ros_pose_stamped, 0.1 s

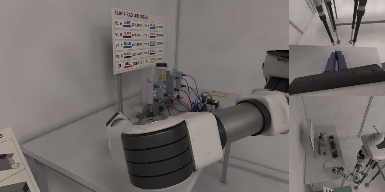R 507 32 890, -75 -20 -63, -26 97 0, 10. Base. Camera 310 542 1300, 48 -83 -28, -86 -51 1
pose: {position: {x: 0.5067, y: 0.0320, z: 0.8898}, orientation: {x: 0.118, y: -0.896, z: 0.055, w: 0.425}}
gripper: {position: 0.0102}
base: {forward: 0.0000, left: 0.0000, turn_left: 0.000}

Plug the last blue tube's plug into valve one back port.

pose: {position: {x: 0.5067, y: 0.0320, z: 0.9298}, orientation: {x: 0.117, y: -0.895, z: 0.056, w: 0.426}}
gripper: {position: 0.0002}
base: {forward: -0.0002, left: -0.0002, turn_left: 0.000}
